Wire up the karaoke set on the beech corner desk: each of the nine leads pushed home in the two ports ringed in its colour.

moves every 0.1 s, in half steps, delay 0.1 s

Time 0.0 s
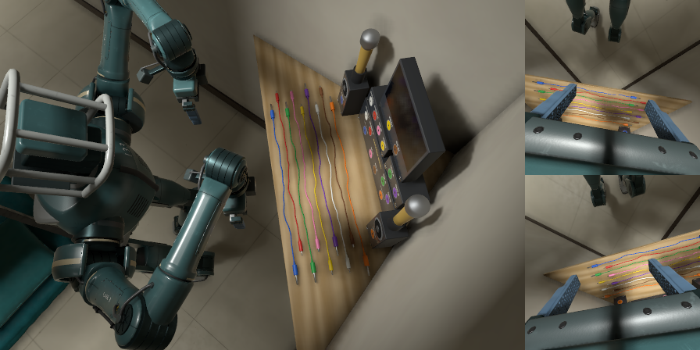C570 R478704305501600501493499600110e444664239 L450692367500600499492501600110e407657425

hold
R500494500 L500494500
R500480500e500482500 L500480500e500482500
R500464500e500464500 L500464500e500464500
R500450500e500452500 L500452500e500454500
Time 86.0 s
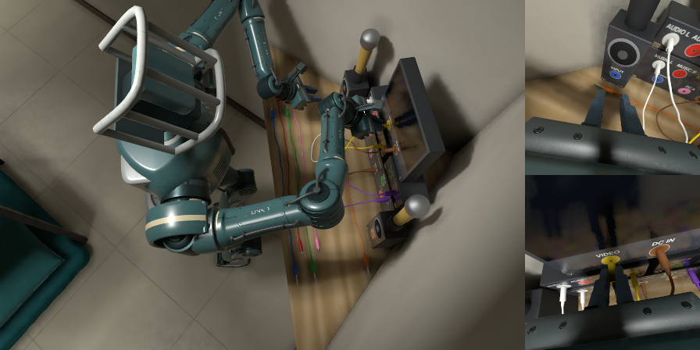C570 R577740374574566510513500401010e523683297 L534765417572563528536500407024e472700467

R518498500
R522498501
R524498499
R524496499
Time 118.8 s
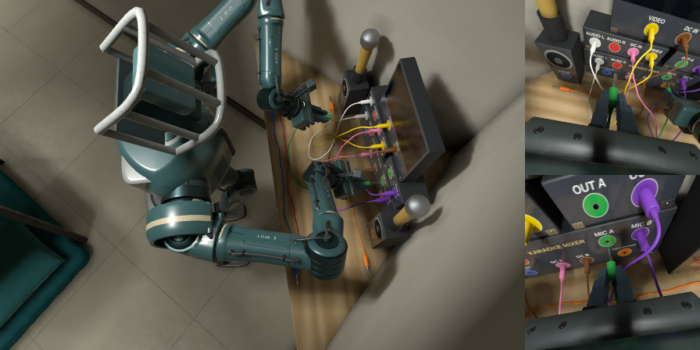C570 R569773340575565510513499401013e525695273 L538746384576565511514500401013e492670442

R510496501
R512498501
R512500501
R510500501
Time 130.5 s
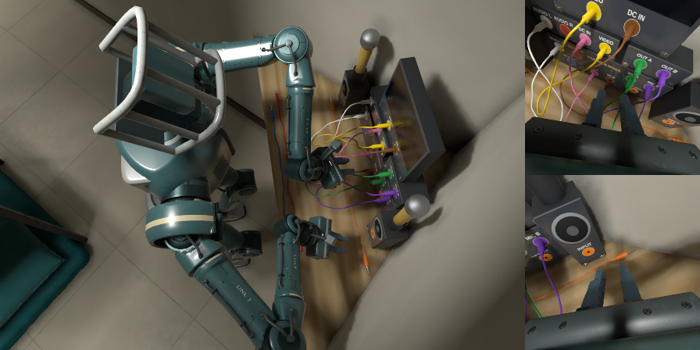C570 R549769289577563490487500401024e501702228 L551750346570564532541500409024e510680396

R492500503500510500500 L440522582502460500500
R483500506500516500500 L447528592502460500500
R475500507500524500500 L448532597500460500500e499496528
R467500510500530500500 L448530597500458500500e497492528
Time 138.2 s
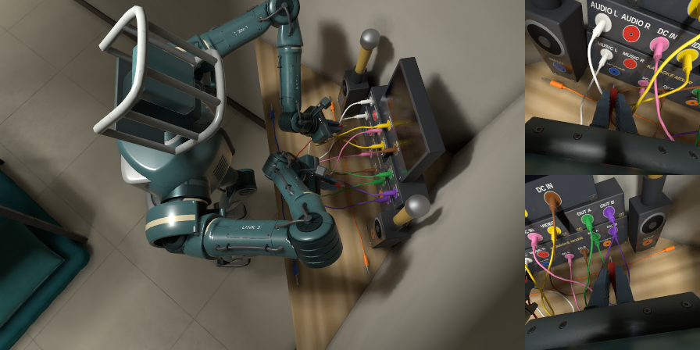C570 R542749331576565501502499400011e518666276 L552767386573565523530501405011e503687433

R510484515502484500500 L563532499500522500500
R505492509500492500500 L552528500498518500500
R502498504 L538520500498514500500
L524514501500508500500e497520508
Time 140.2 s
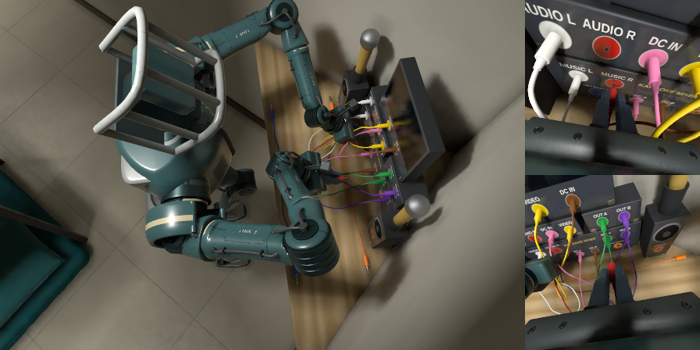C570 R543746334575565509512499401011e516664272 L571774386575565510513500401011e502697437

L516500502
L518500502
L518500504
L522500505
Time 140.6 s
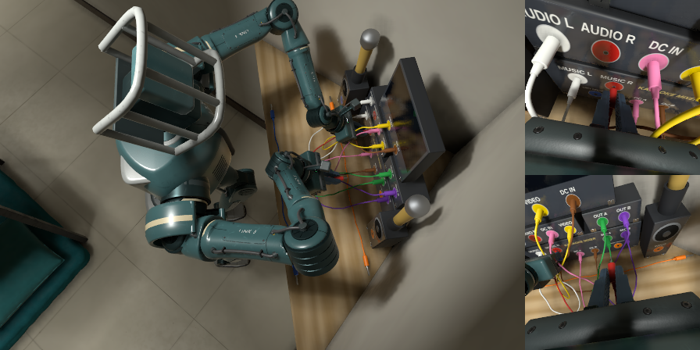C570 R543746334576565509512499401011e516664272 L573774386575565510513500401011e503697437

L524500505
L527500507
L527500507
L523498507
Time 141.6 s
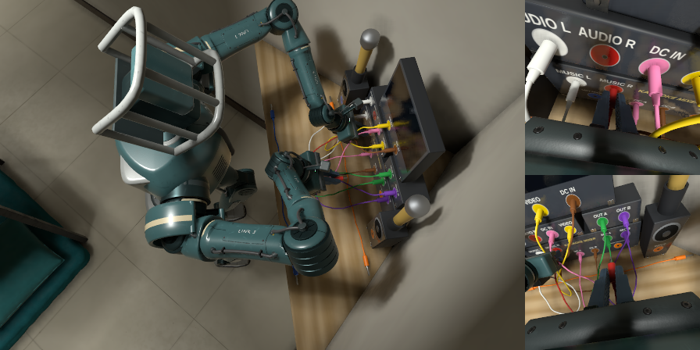C570 R543746334575565509512499401011e516664272 L574774387574566510513500401011e503697437

hold
L500500500
L498498500
L488494499
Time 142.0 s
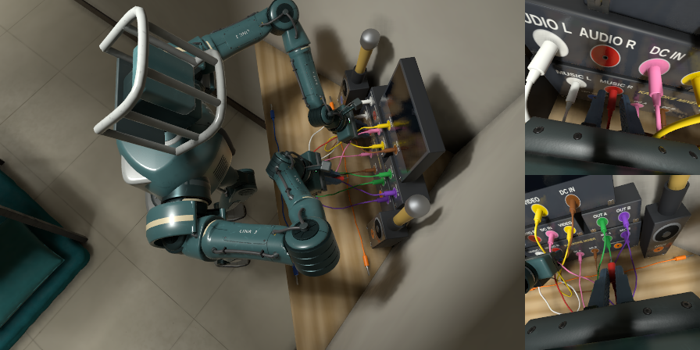C570 R544746334575565509512499401011e516664272 L574774387576565510513500401024e503698437

L476488497
L458480497500498500500
R500500502 L440472497500496500500
R501500508 L420468499500494500500e485476520
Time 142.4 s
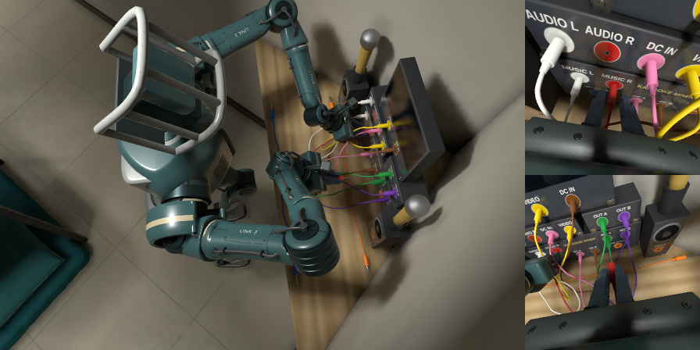C570 R544746334575565509512499401011e516664272 L569771386576564510513500401024e502696439

R504502521 L409464503502494500500e483476522
R503502543 L409470517502492500500e479482528
R501504563500498502500 L421476535500490498500e474484533
R498502584 L441484557500488498500e460498552
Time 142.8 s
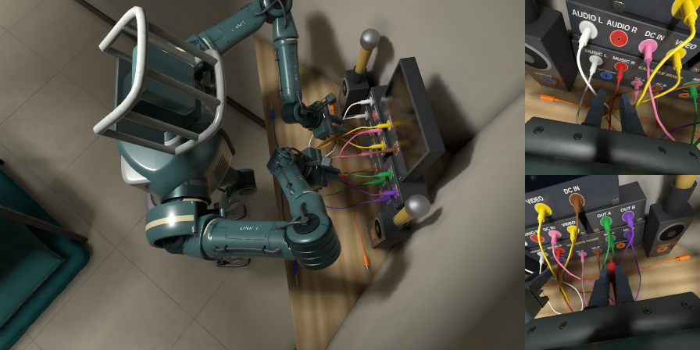C570 R544746339575565509512499401011e517665277 L552764387575564514518501402024e498692444

R496500600 L459488576500488500500e442514568
R491502608 L471500593500490500500e417532585
R491500610 L480502604500490498500e403528585
R493502606 L479510606500490498500e397530574
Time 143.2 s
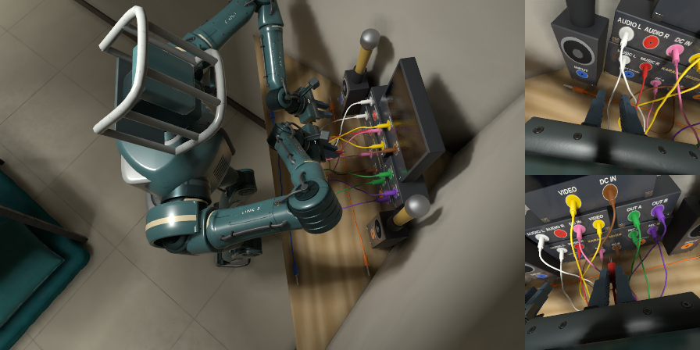C570 R543746358575566509513499401011e518667294 L542762402575564520525500403024e486694457

R498502600 L476514602500490498500e394530564
R510508586502498500500 L473520595500490500500e397534552
R526512570e496518530 L472522587500490500500e405528537
R544520550e500534530 L476520568500492500500
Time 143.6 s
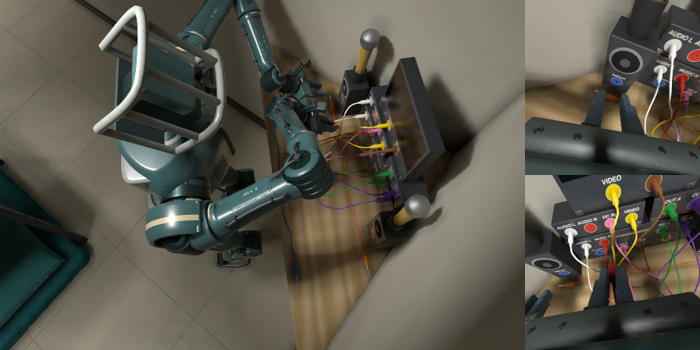C570 R543747379575566509513499401011e516672311 L537765424574563525532500405024e464700471

R560522535e510546515 L482514548502494498500
R568528524e518560502 L489510527
R572528519 L495506511
R567526514e512552499
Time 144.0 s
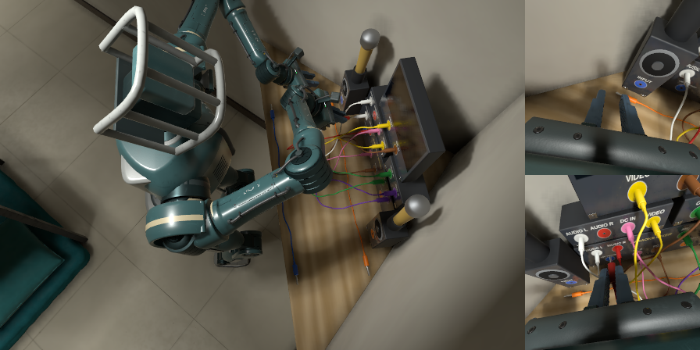C570 R554752387574566510513500401011e517682315 L532768435573562528536501407024e452703474

R555522513e510550499
R539516507
R526510505
R512504503
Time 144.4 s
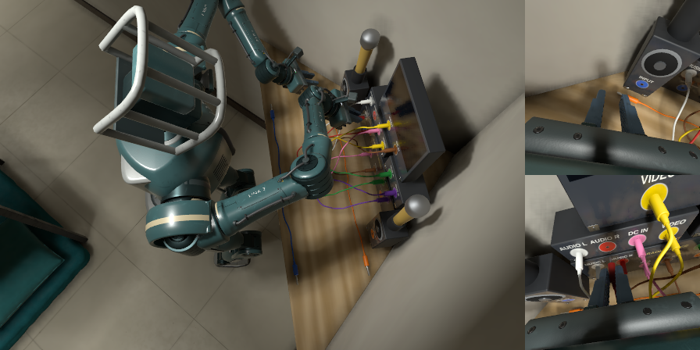C570 R566756390574566510513500401011e519691316 L532769435573562529536501407024e452702474

hold
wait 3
R502498500
R504496502
R506496503
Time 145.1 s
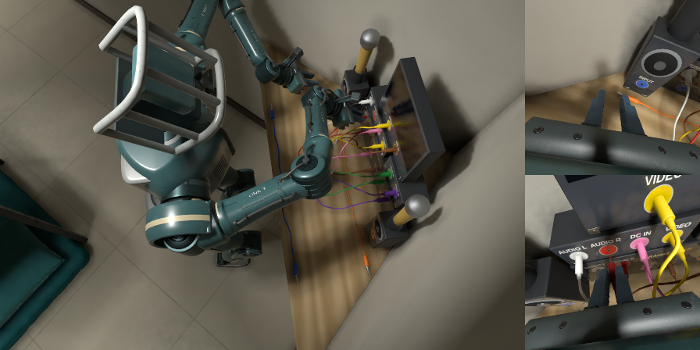C570 R568757390575566510513500401011e519692316 L532769435573562529536501407024e452703474

R506496503
R506498503
R508500501
R510500501
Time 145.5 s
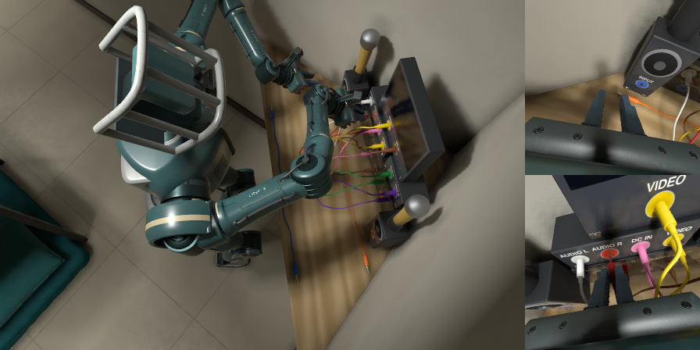C570 R569756391575566510513500401011e519692316 L532769435573562529536501407024e452703474

R512500501
R510500501
R510500501
R512500501
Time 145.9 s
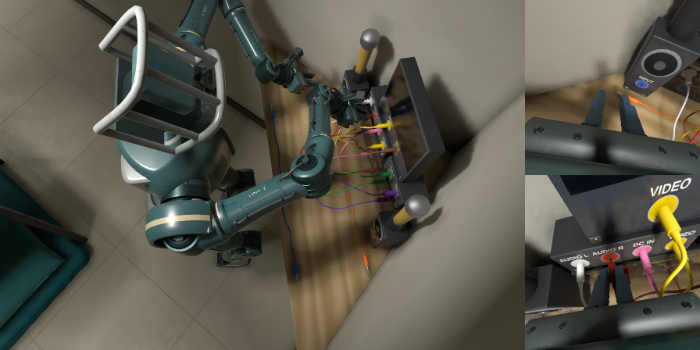C570 R571756391574566510513500401011e519693317 L532769435573562529536501407024e452703474

R514500502
R514500502
R516500500502500498500
R520500500
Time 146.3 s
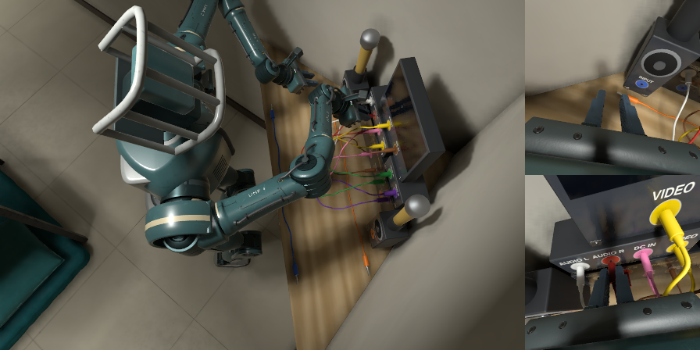C570 R572756391574566510513500401011e519694317 L532768435573562529536501407024e452702474

R522498501
R524498499
R526498499
R524496499
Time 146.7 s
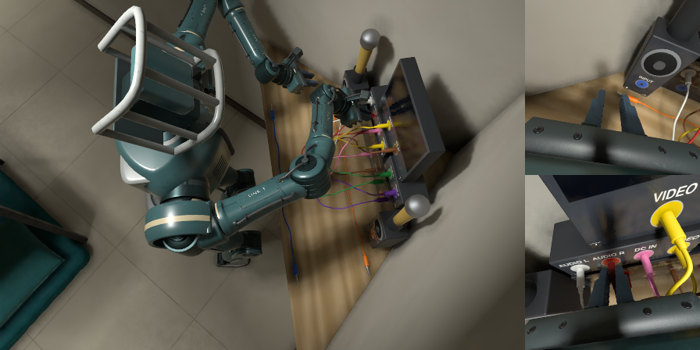C570 R573756391574567510514500401011e519694317 L532768435573562529536501407024e452703474

R522496499
hold
hold
R512498499
R504498498500500496513
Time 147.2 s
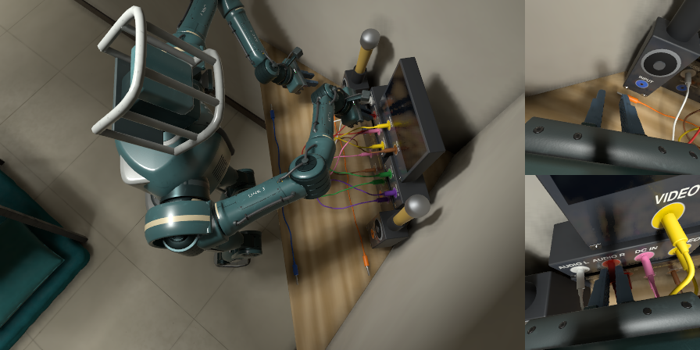C570 R574756391573567510514500401011e519694317 L532768435573562529536501407024e452703474

R502498498
R498500500
hold
hold
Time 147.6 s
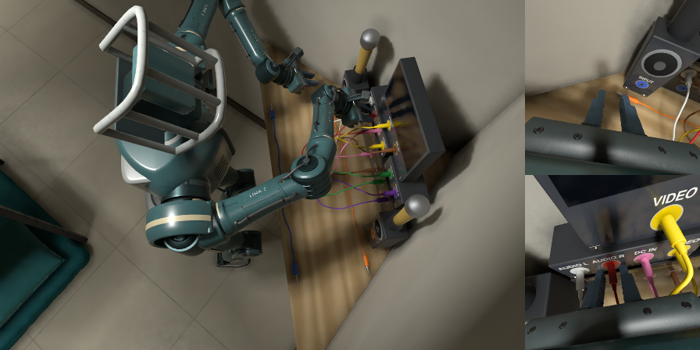C570 R574756391574566510513500401024e519694317 L532769435573562529536501407024e452702474

R490494499
R476488497500502500505
R455480491500504500500
R438476483500506500503
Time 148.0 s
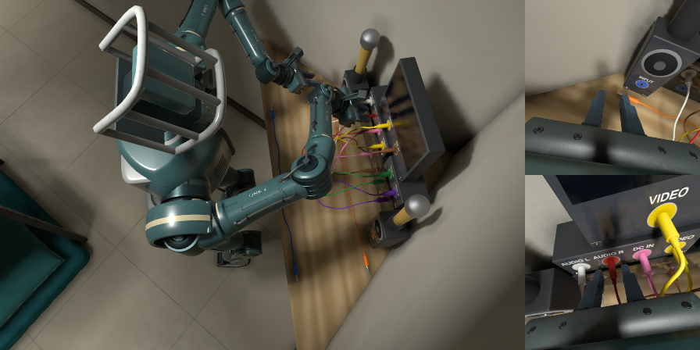C570 R571754391575566510513500401029e519693316 L532769435573562529536501407024e452703474

R423472473500512498500e497460492
R412474463498516500500e494462497 L502498496498496500500
R415480452498520500500e495466493 L505496491498490500500
R431486437498524500500 L508494483500486500500
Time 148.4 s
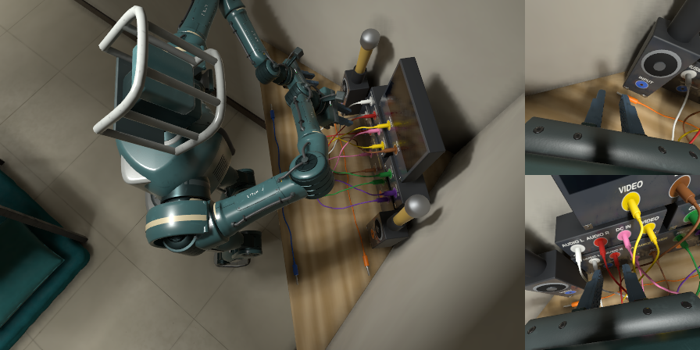C570 R554749385575566503505500400032e519685314 L533768434572562529538500407024e453703474

R457490420500526500500 L511492471500478502500
R477494405500526500500 L516488464500470502503
R497498393498524500500 L519486456500464502500
R507502386498524500500 L518486454500462500500
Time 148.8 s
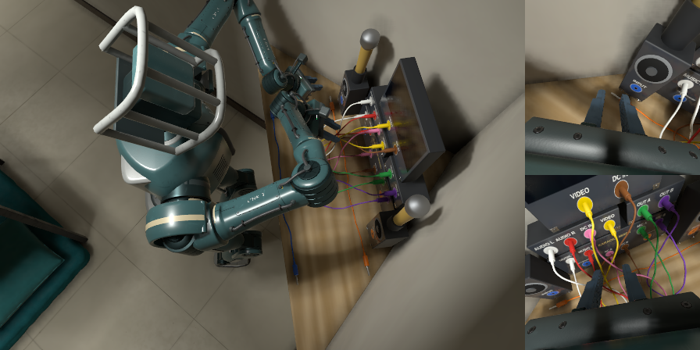C570 R546747368575565491487500401032e520681308 L535766428566563541553500415027e467703469

R514502383498526500500 L517488456500462500500
R514502383498526500500e509486427 L519494460500462500500
R514500383498526500500e503484428 L520506466500462502500
R514500385500524498500 L521518474498462502500
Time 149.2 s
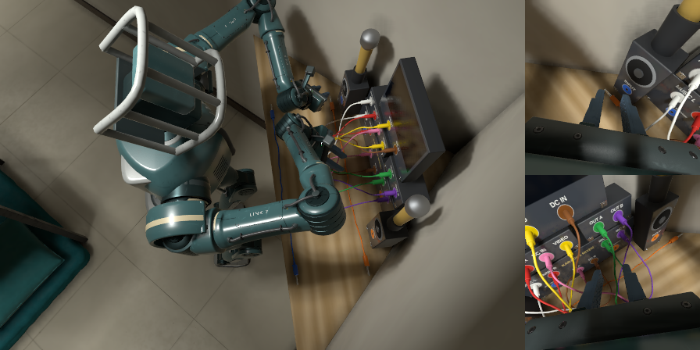C570 R548748344573565477470500404032e523679293 L539764419552563558574500433027e486705457

R512502385500524498500 L520536486498462500500
R511502387498526500500 L521548494500462500500
R513510391498526500500 L522556499500462500500
R512520395498524500500 L522558499500462500500e530528447
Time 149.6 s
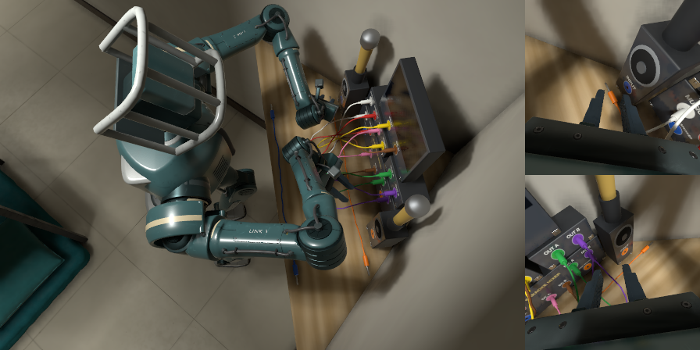C570 R551748320568564465454500411032e522677276 L544772416534564569590500457027e496712445

R512538403498524500500 L520554498498466500500e528516449
R511552411500524500500 L518544498498472500500e521516456
R511568421500524498500 L514534500498478500500
R514578429498522498500 L508524501500484500500
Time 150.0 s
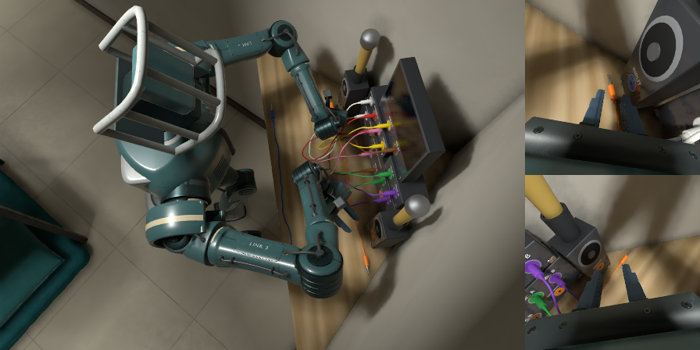C570 R554757300561564453439500420032e521681264 L548783416517564575598499479027e502717435

R523586442498520500500 L504514500
R529586455500516500500e505568489 L502506500
R534578470500512500500e503578490
R532568482500508500500e499574492 Le500500502
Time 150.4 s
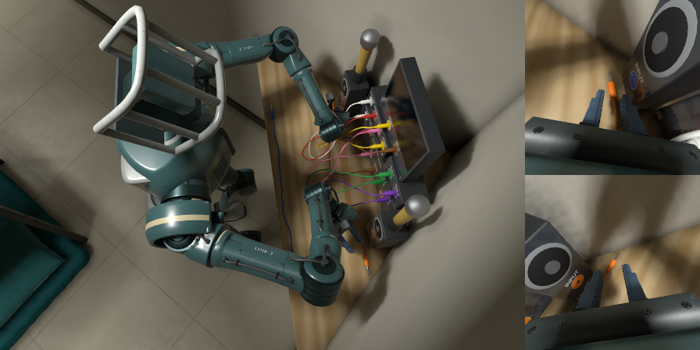C570 R559774288555563445429499429032e522693260 L548785416513564575599499484027e503720432

R525550491500506498500e500554500
R517532496
R510514499
R504504500
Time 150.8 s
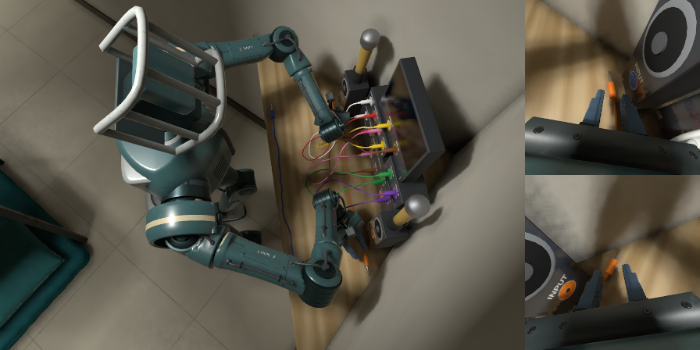C570 R564784286553563443426500432032e522704259 L548785416513564575599499484027e503720432

hold
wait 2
R504504496 L501506506500498500500
R511512493502500502500 L504512515
R520522486e495516489 L505520525500498502500
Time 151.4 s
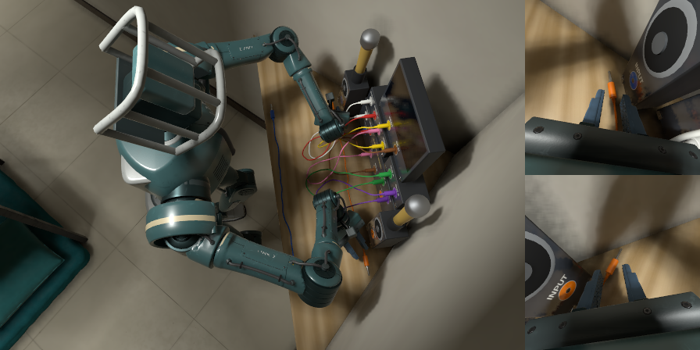C570 R564784286553563443427500432032e522705259 L549785417513564575599499484027e503720432

R524528483502500502500e492530485 L507524529500498502500
R520530484e491532487 L505526527
R516526488e495520493 L504524519500498500500
R509522493502498500500e500512502 L503524512
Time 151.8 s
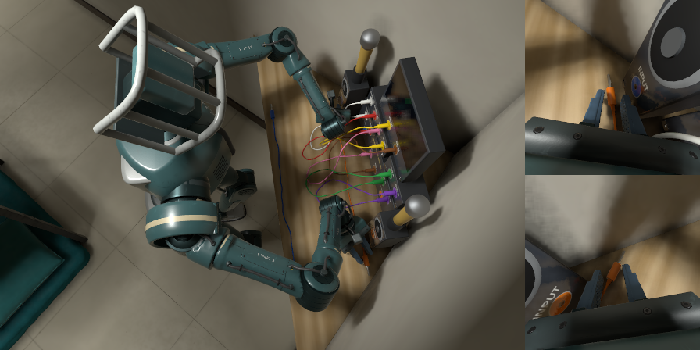C570 R568789283552564443426500432032e521710257 L550790422511565576599500485027e502721433

R504518496 L501520506
R502514500 L502514502
R500508500 L500508500
R500506500 L500506500
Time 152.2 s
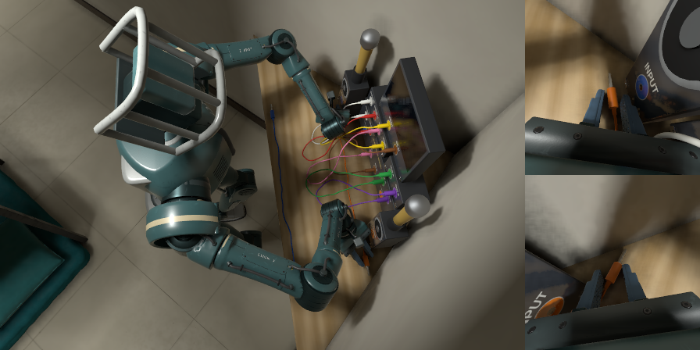C570 R570793282552564444427500432032e521712257 L550794423511564576599500486027e501723433

hold
hold
R500506500500500502468 L500504500500500502473
hold
hold
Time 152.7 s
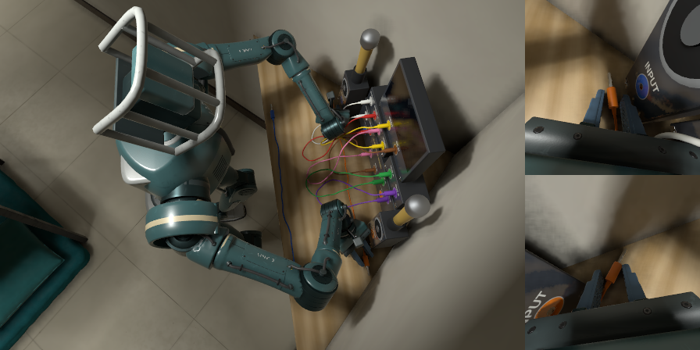C570 R570793282553564444427501432031e521712258 L550794423511564576599500486022e501724432

hold
hold
hold
hold
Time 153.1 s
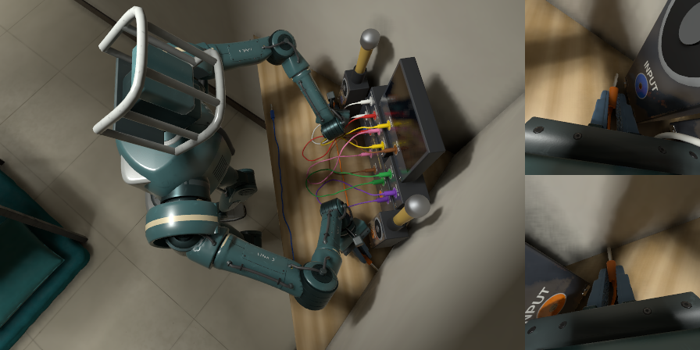C570 R570793283553564445427501431013e521712258 L550794423511564576599500485013e501724432

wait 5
R495494491 L492494501
R485484490 L484482500
R471468492 L470466498
R453460492 L454458497e488474533
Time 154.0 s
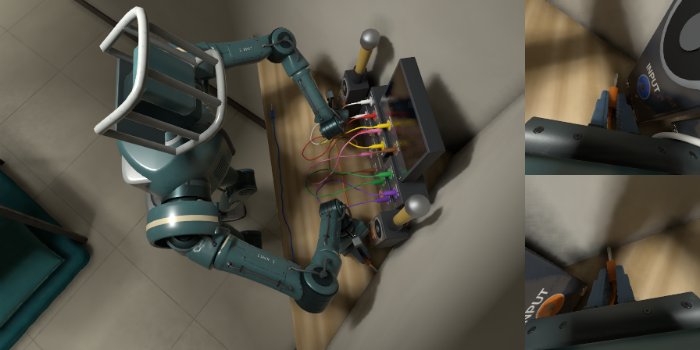C570 R568791282552565445427500431013e520711256 L548792423511565576599500485013e501723434

R431458490 L432456494e494456530
R415460490 L415456490e499440526
R402466490 L403462486e502438518
R396472492 L397470486e505442507
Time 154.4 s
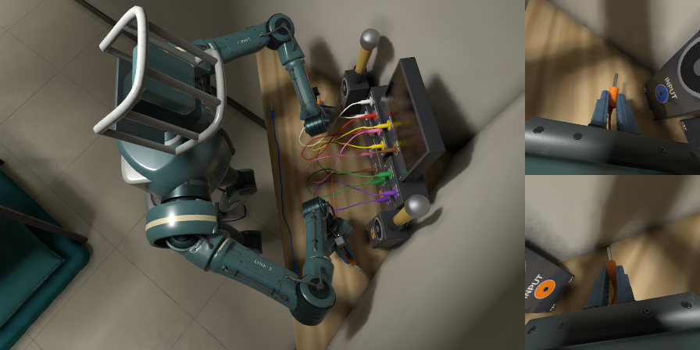C570 R553783281553565445427500431013e518706250 L534783420511565575599500485013e500715439

R394476492 L397470484e511440493
R400480492498500500500 L406466481500502500500e512446487
R422484497500494500500e496506496 L426456477500510500500e515440480
R449486504500486500500e498502496 L449448472502516502500e518436470
